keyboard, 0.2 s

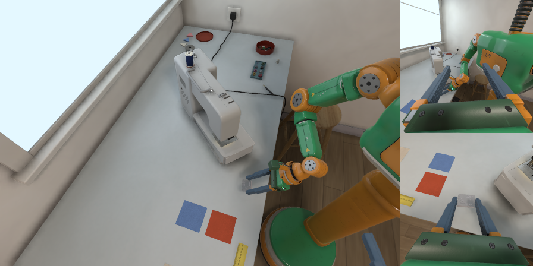R 141 735 295, -67 74 8, 15 3 99, 43. L 278 358 53, 5 9 99, 98 -20 -3, 80. Camera 810, -4 81 58, 100 5 0

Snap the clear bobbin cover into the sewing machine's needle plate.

R> d10 r13 w25 q8 x4
